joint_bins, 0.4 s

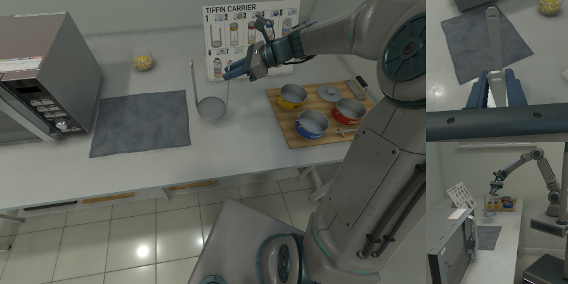R joints -13 21 10 104 61 61 65, 464 355 244, -18 80 -58, 98 22 0, 22. Torso joints 412. Base. Camera -14 180 649, 48 23 -85, 43 -90 0

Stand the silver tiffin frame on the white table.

141 152 108 89 119 154 131 2 128 128 128 128
